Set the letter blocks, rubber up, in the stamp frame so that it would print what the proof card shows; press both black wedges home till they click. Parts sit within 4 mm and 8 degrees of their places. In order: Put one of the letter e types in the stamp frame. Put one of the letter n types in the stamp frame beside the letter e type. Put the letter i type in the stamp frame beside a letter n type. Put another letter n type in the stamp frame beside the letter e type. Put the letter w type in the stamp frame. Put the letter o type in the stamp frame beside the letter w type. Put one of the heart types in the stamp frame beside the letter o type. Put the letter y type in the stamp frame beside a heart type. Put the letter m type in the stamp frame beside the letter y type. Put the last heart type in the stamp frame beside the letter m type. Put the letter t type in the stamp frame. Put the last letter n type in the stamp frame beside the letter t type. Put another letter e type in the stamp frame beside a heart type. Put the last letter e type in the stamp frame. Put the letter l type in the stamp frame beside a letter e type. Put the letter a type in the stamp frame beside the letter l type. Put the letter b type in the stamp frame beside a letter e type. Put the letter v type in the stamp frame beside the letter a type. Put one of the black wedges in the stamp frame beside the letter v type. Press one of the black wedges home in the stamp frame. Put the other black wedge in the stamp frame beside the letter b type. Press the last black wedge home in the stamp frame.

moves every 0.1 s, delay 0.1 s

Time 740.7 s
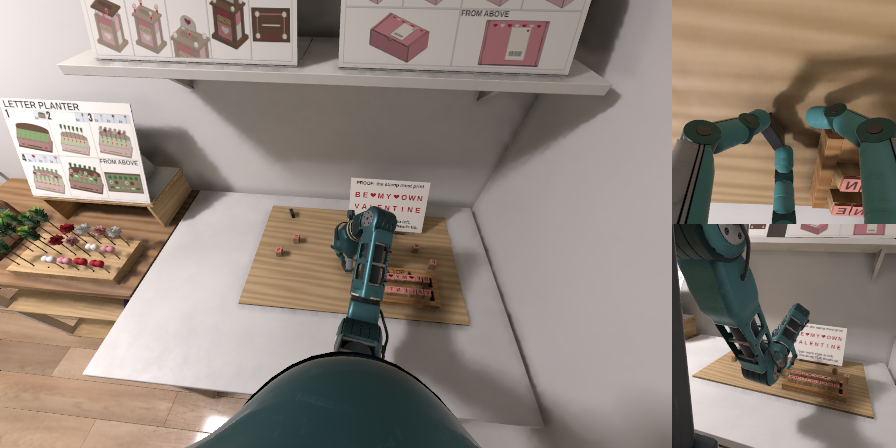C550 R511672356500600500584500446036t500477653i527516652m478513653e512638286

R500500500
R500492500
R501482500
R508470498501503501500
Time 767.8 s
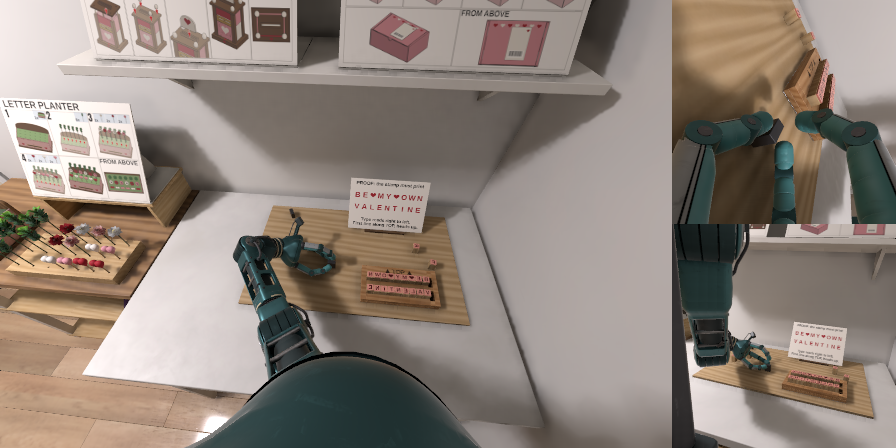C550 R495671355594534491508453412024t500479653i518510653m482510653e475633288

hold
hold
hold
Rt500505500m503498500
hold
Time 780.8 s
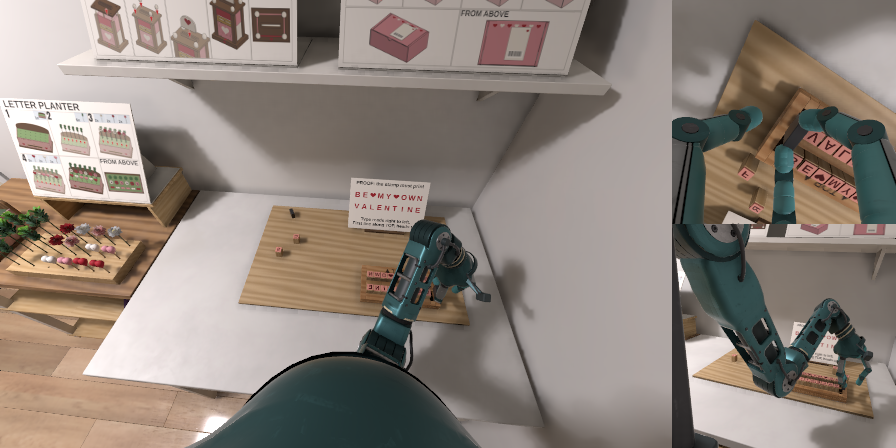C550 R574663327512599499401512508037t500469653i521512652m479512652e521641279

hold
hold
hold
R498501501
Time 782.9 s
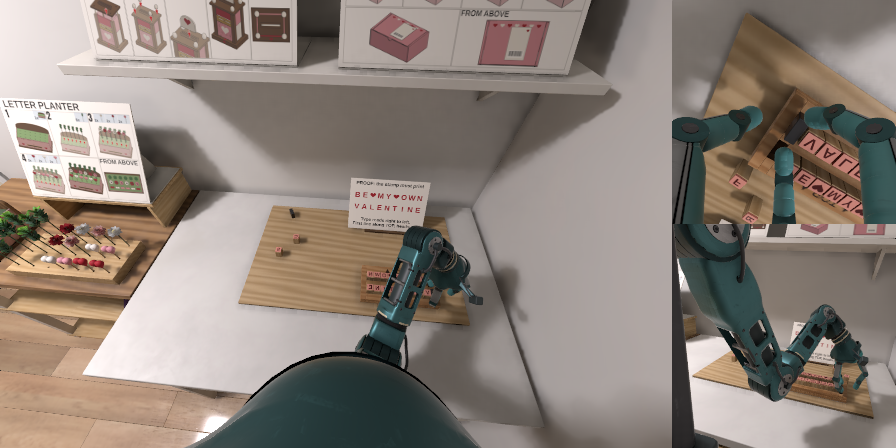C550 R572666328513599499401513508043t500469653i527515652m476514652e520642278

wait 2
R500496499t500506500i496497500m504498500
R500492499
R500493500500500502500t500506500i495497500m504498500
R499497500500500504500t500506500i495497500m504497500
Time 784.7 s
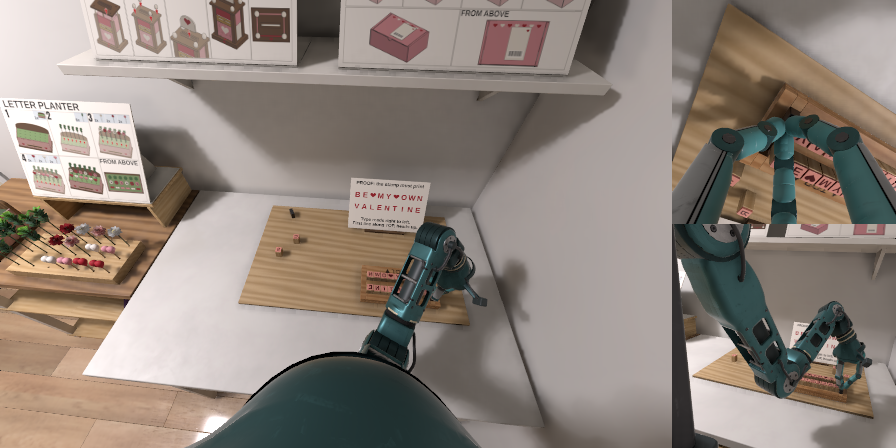C550 R571666328501600500400501508000t500493654i508505653m493504653e523640279

R500507499500500501500
Rt500506497
R500507499
hold
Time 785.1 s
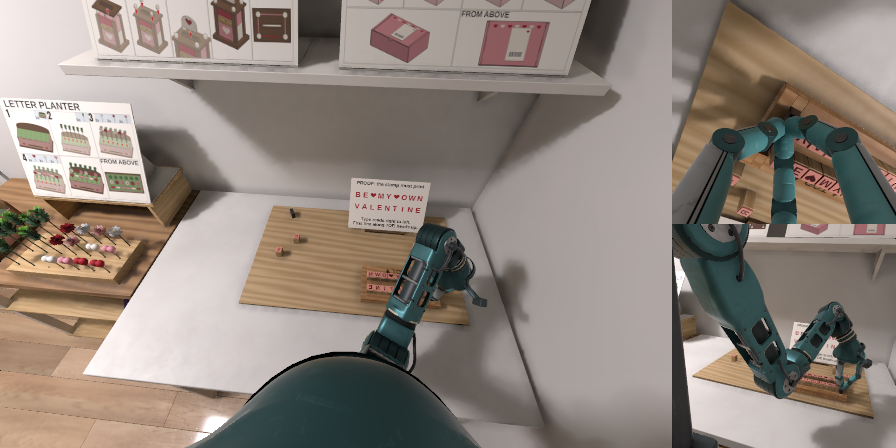C550 R571666328500600501400500508000t500493654i508504653m493504653e524640279

Rt500505497m506497497
hold
R500508499m505497497
R500509499
R500509499
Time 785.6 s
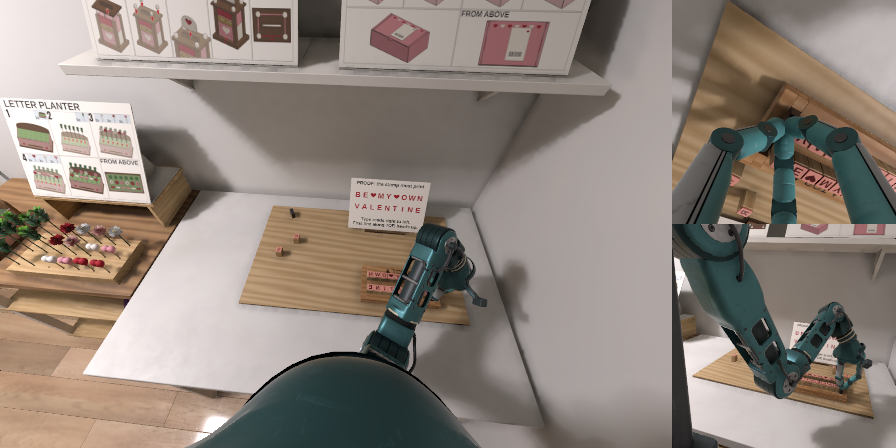C550 R571667328500600501400500508000t500493653i507504653m493504653e524640279

hold
hold
R500499500t500503498i497498498m503498498
R499488504t500495499i502501499m497502499
R493478523498501500500t500487500i509505500m490506500
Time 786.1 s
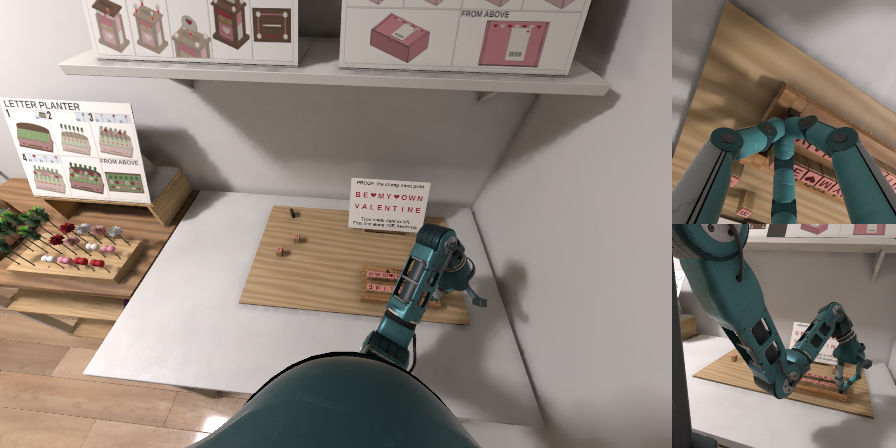C550 R570665328499600500400499508001t500492653i508504653m492504653e524639280

R486473541497503500500t500486500i511506500m488507500
R481474551497504500500t500490500
R478477554498505500500m495503500
R477480554500507500500m499501500
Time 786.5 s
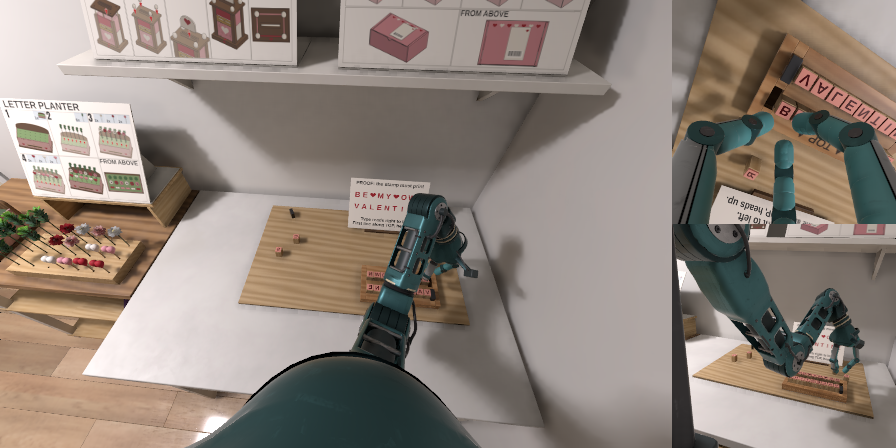C550 R563654348499600496401500514026t500478653i518510652m481511652e524627298

R476480554502508500500
R475480553504510500500
R473481552507513501500t500501500m501499500
R471481550511518502500
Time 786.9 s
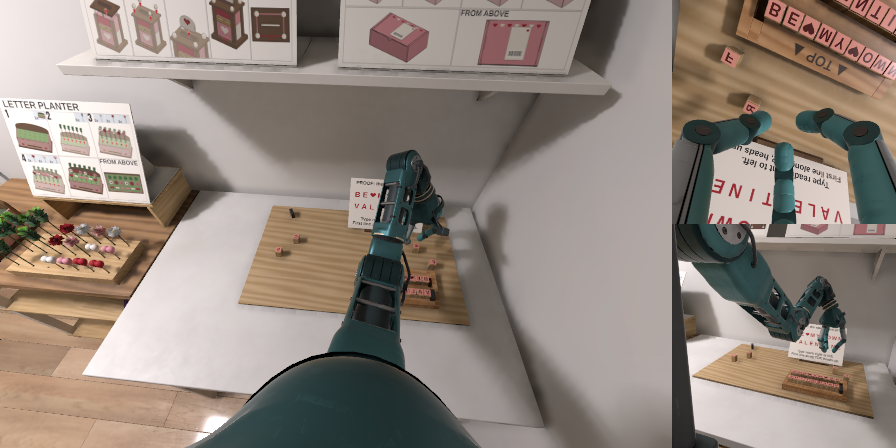C550 R554647368499600499403499526026t500478652i518511653m481511652e520608315

R470481548514522504500
R469482546517527506500
R468484544520531508500i499500500
R469486539520535511500
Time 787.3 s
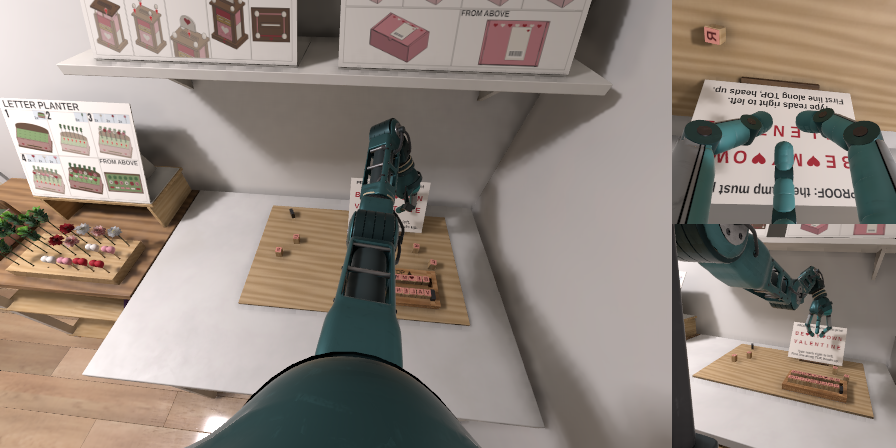C550 R540639390496598522419484556025t500479652i518511653m482510652e516590324

R471489534519537513500
R472492528516539515500
R472495522513541516500
R473496516510542517500
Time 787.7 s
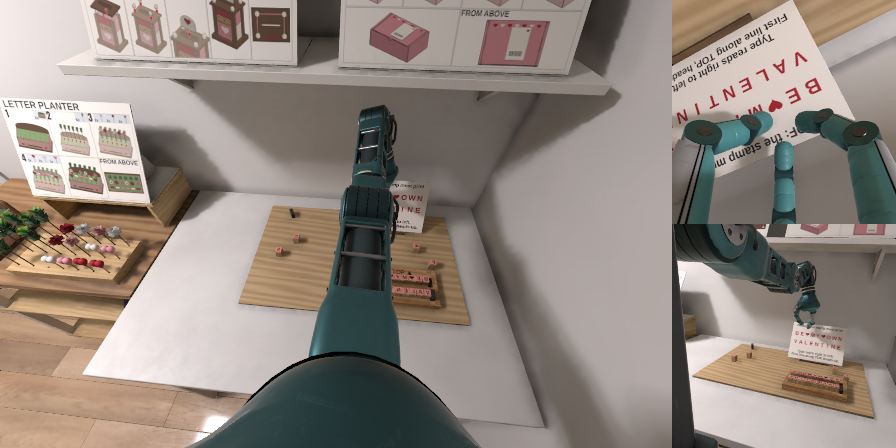C550 R527634404498588548465455582025t500479652i518510653m482510652e513582326

R473498511507542517500
R473500506504542517500
R473501502501542517500
R472503499498543517500
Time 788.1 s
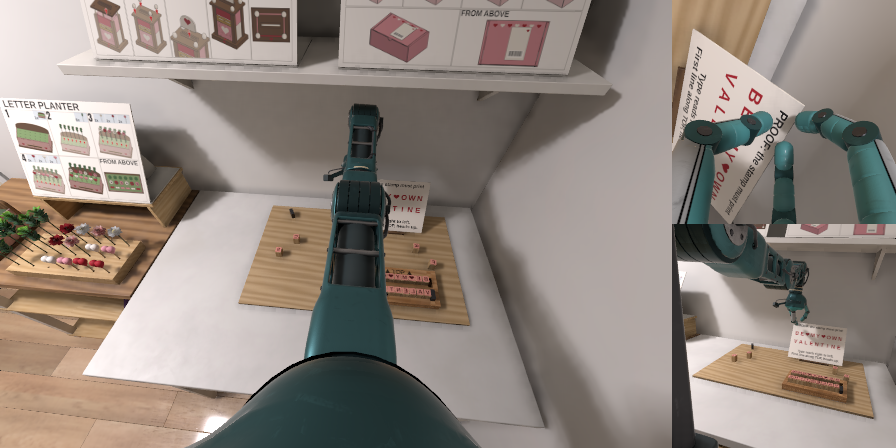C550 R516633408510584553531447579025t500479652i518510653m482510652e509582326

R472505497497543518500
R472507496496544518500
R471510495494544518500
R470511496494545518500
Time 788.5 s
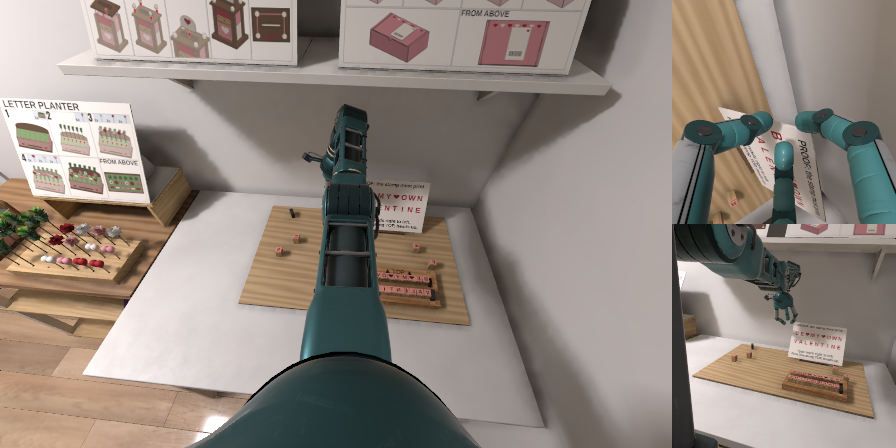C550 R502636407518592536588469535025t500479652i518510653m482510652e504583326

R469513497494545518500
R467515498494545518500
R466517500494545517500
R463521501496545517500
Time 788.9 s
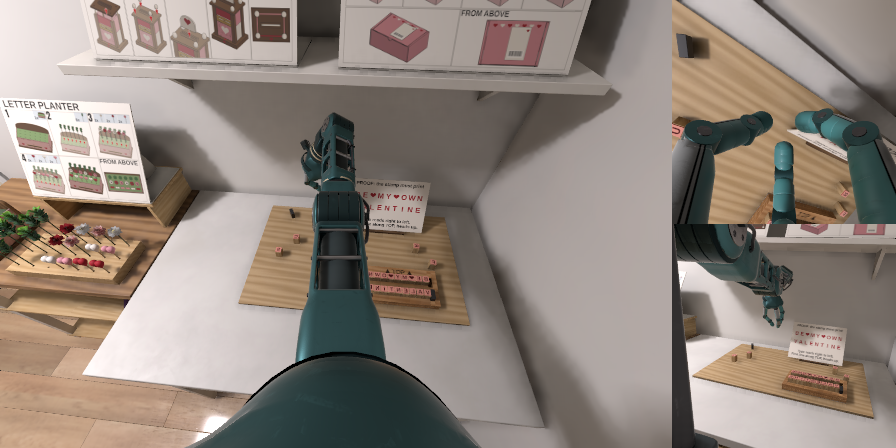C550 R487643405511598516596494472025t500479652i518510653m482510652e499589325

R461524503498545517500
R457529506503544518500
R455532508508541518500
R460534507512532517500
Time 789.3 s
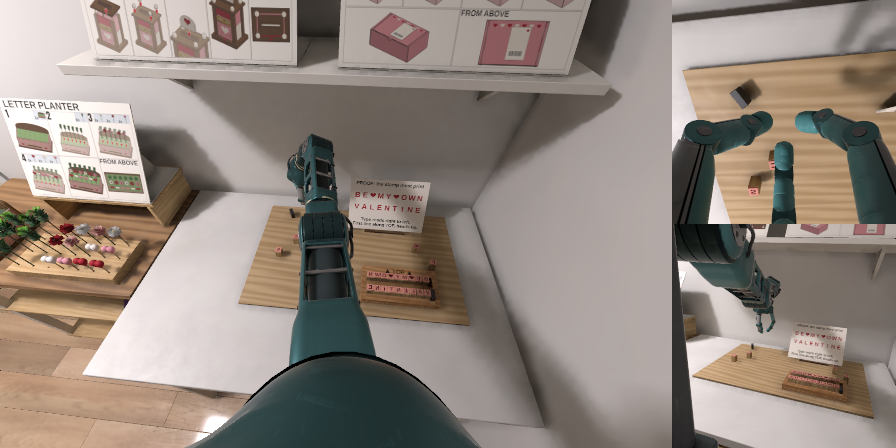C550 R471653407496599514564514424025t500479652i518510653m482510652e491604318

R469531507515523514500
R483524504511512508500
R495515501505504503500
R501507500501501500500
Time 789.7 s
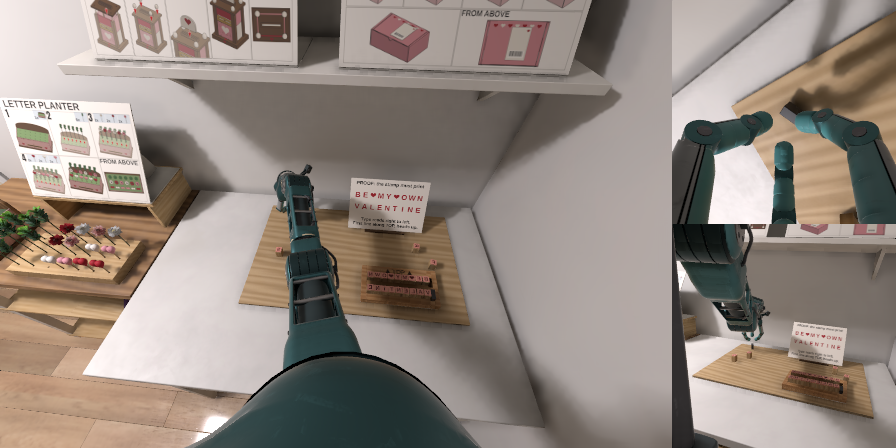C550 R460665410486593532536536414025t500479652i518510653m482510652e488615311

hold
hold
hold
R500503503501498500500
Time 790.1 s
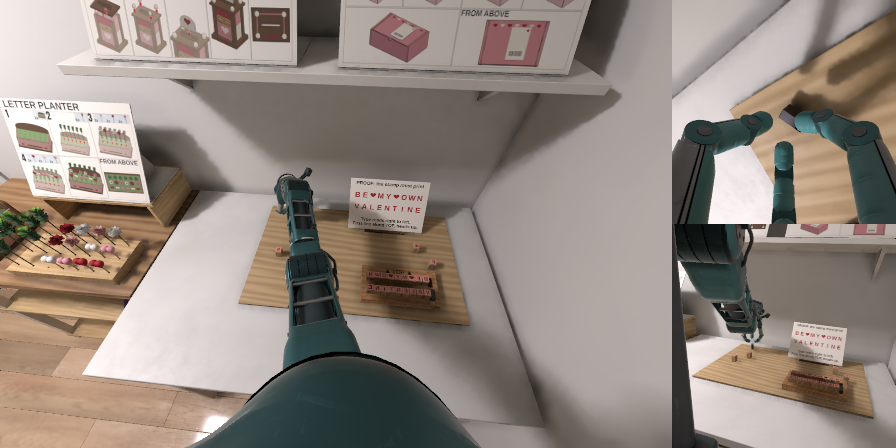C550 R460666410486594532536535414025t500479652i518510653m482510652e488615311

R499507505501496500500
R499510505
R500513503
R500511501
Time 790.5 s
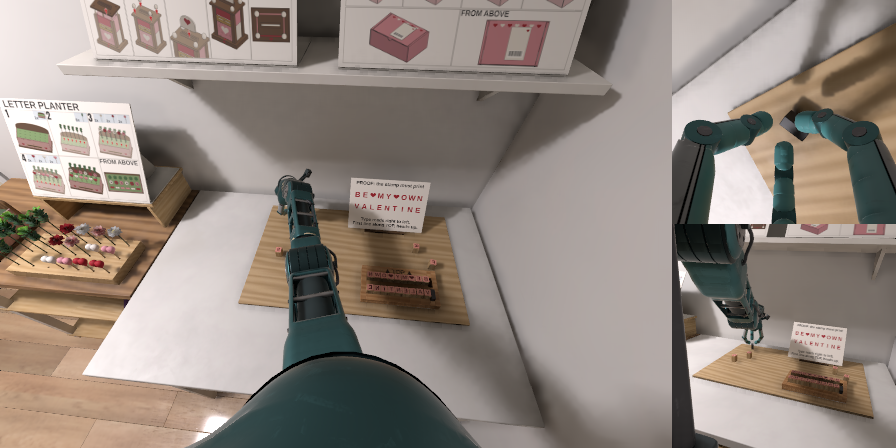C550 R459670412485593533539536415025t500479652i518510653m482510652e487611314

R500507500
hold
hold
hold
hold
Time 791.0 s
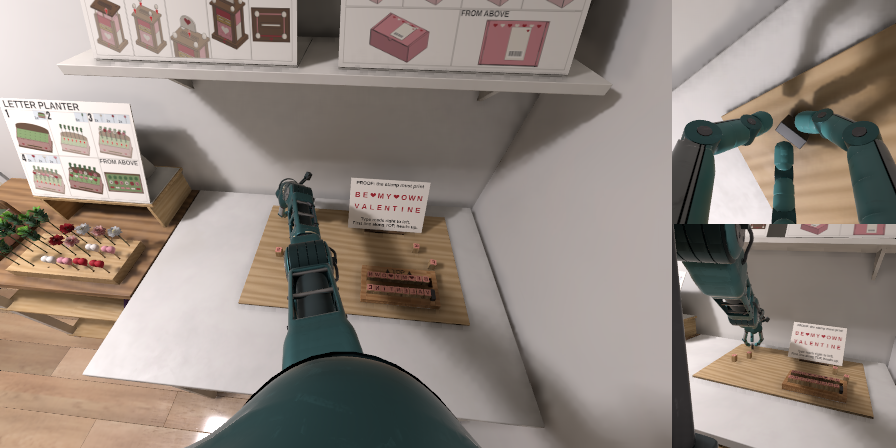C550 R459672412485593533539536415025t500479652i518510653m482510652e487610315

Ri497498500m503498500
hold
hold
Ri497498500m503498500
Ri497498500m503498500
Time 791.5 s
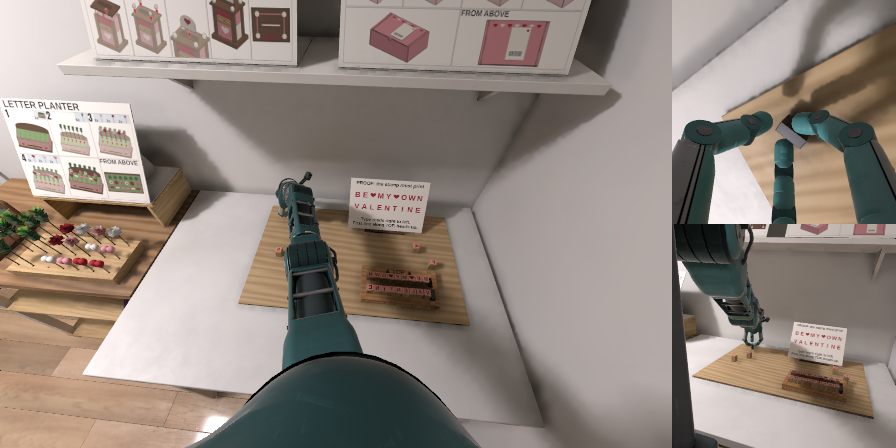C550 R459672412485593533539536415019t500479652i514508653m486508652e487610315

Ri497498500m503498500
Ri496498500m503498500
Rm503498500
Rm503498500
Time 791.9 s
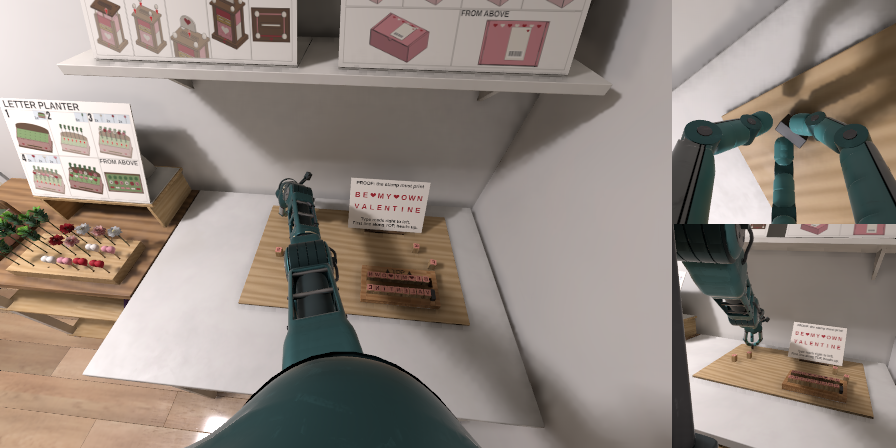C550 R459671412485593533539536415017t500479652i513507654m487508653e487610315

R500501500i495497499m504498500
Ri494497497m505497498
Ri493496497m507496497
R500500501i494497497m506496497
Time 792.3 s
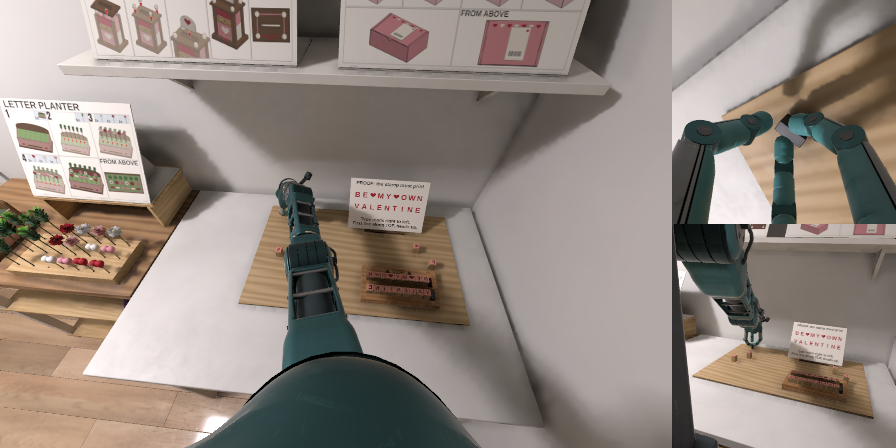C550 R459672412485593533539536415016t500479652i512507654m488507654e487610315

R499493501500499500500
R500484500
R503475497499500500500
R507470492498500500500
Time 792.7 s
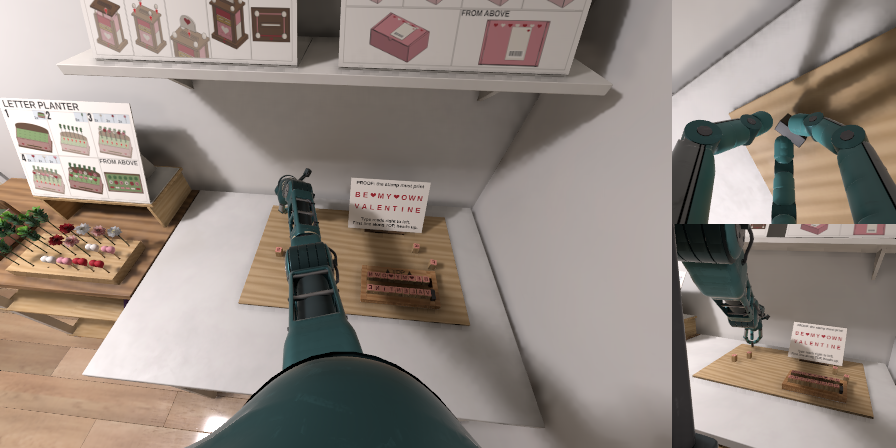C550 R460665411485593532540536415016t500479652i512507654m488507654e488612313

R514472484497499500500
R520479476496498500500
R524486470497499500500
R527491467
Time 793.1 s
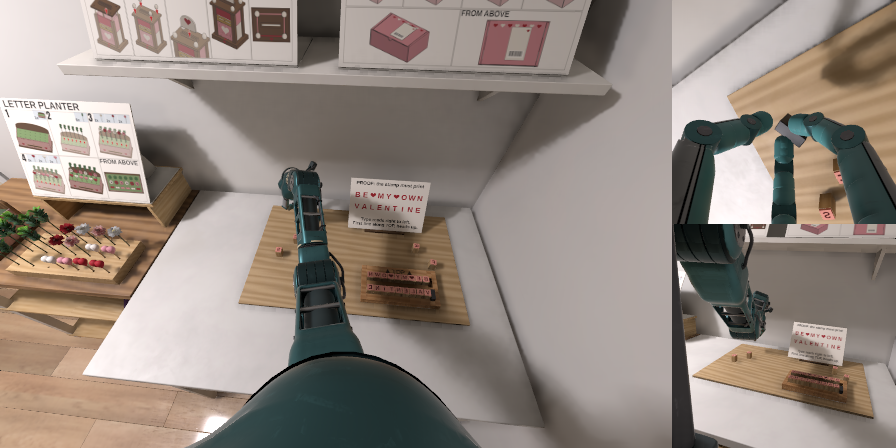C550 R469655400484595529541532415016t500479652i512507654m488507654e493622306

R529497463500502501500
R530503460502502501500
R531515459503503501500
R528525463503503501500
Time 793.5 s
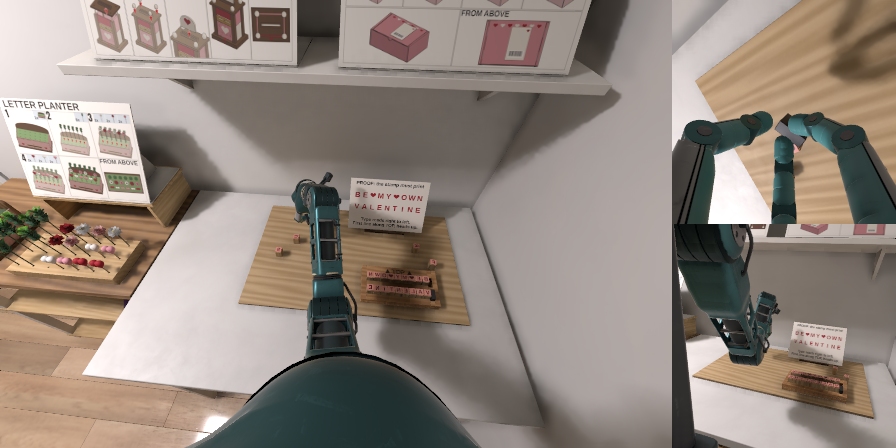C550 R482658383484593533537537415016t500479652i512507654m488507654e499636291

R517530477502502500500
R506528491
R501521499500500500500
R499513501
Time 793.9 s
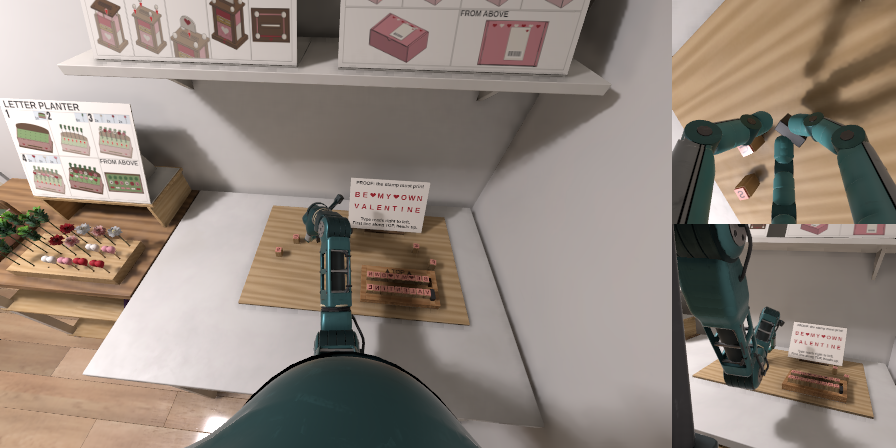C550 R485669379484592535536538415016t500479652i512507654m488507654e501642281

R499506501
hold
hold
hold
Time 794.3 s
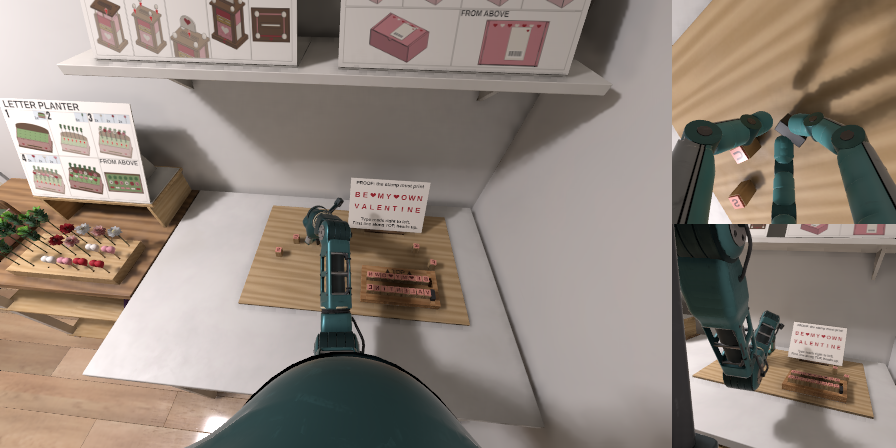C550 R484670380484593534536538415016t500479652i512507654m488507654e501642281

R500502500
R500503500
R500504500
R500504500
R500503500
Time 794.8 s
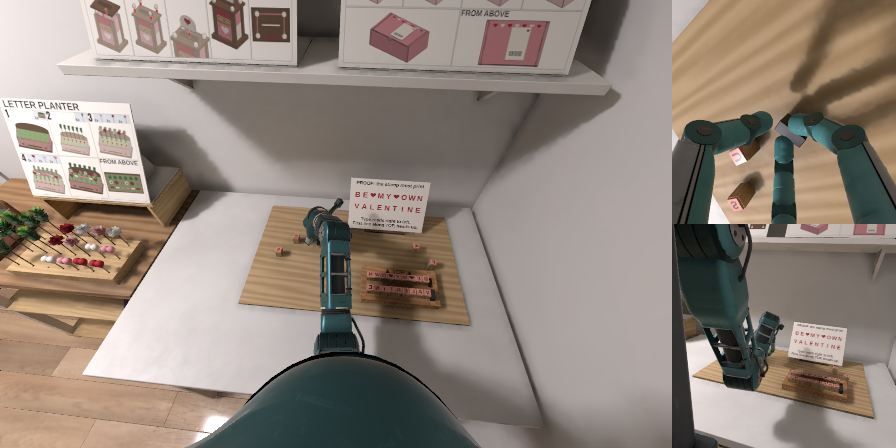C550 R484671380484593535536538415016t500479652i512507654m488507654e501642281

hold
hold
Ri503502500m497502500
hold
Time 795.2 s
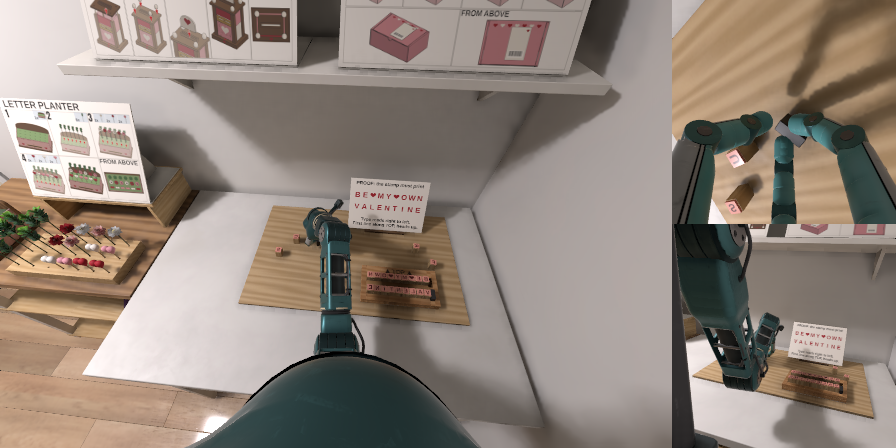C550 R484671380484593534536538415017t500479652i513507654m487507654e501642281

Ri503502500
Ri503502500m497502500
hold
Ri501501499m498501499
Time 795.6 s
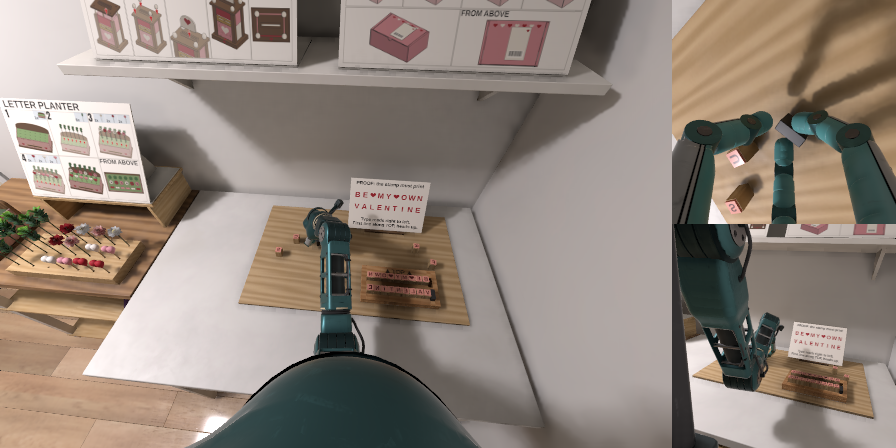C550 R484671380484593535536538415022t500479652i516509654m484509654e501642281

hold
Rm500500499
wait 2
R500490500499500500500t500496500i505503500m495503500
R501480500498497498500t500490500i510506500m490506500
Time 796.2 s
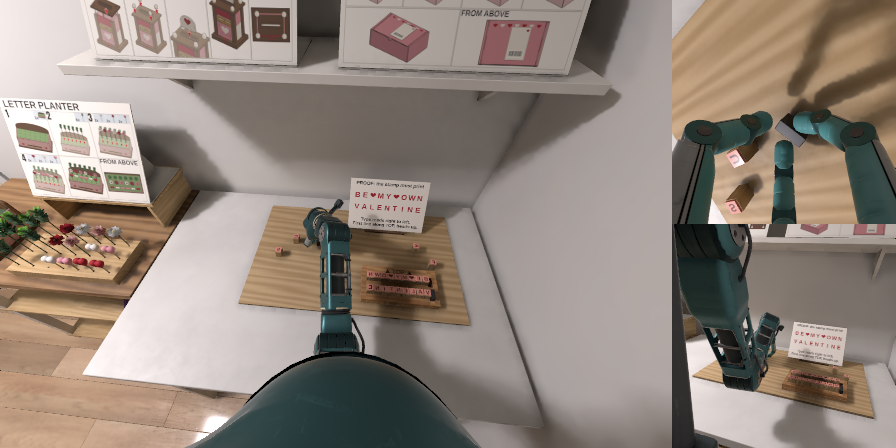C550 R484670379484593534536537415024t500478652i517510653m482510653e501642281

R503473503490485491500
R506474505482472484500
R508483505480466484500i503502500
R507497502482467487500
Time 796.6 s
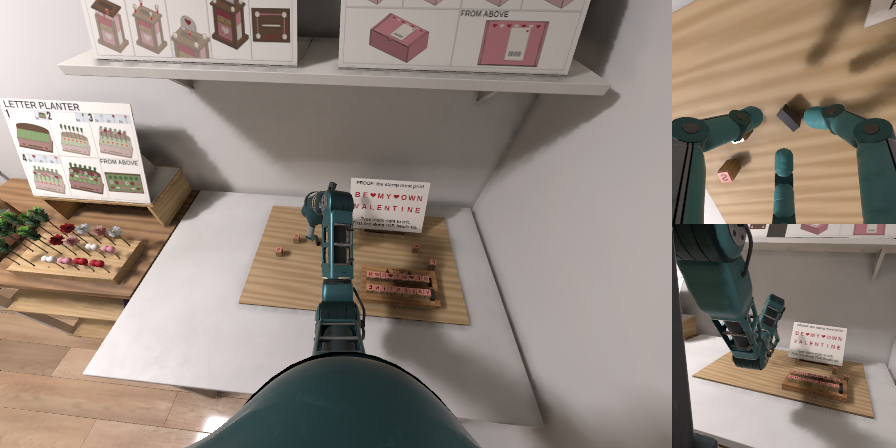C550 R487661380495599510568511428044t500469653i526515653m473515653e502629300

R504506500489479493500
R501508499496492498500
R501506499
hold
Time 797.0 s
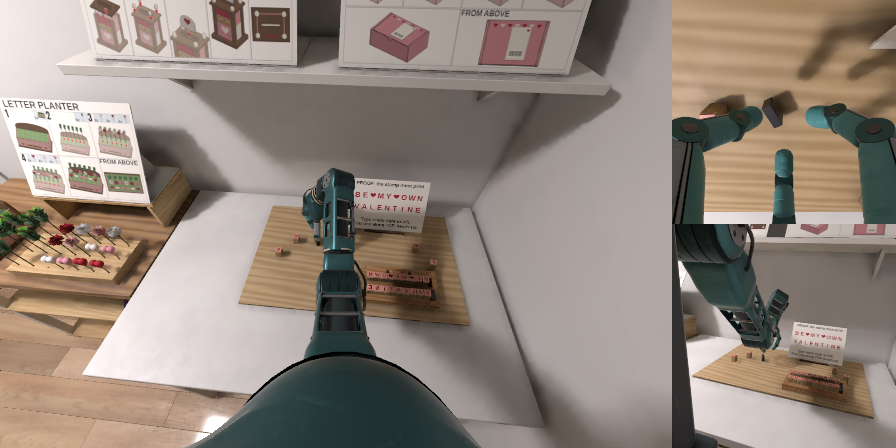C550 R488663380500600500581500442045t500469653i527516653m473515653e502623306

hold
hold
R499509500500501500500
R499516500500502500500
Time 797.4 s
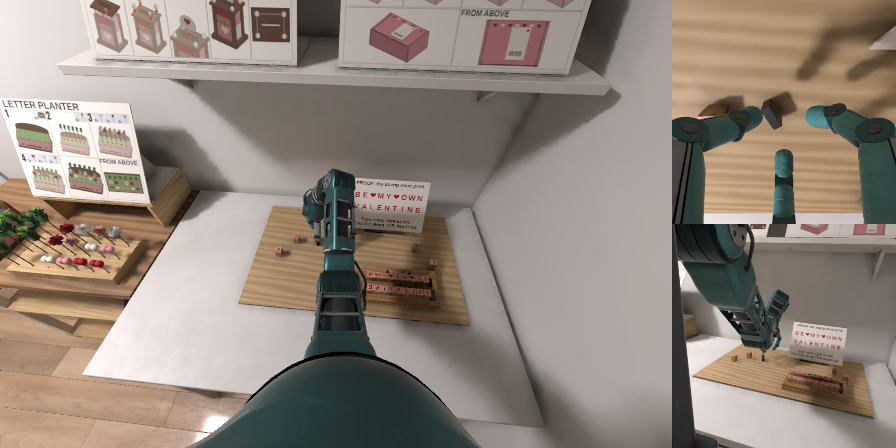C550 R488666380500600500581500441045t500469653i527516653m473515653e502623306

R499518500
R500516501
R500512500
R500508500
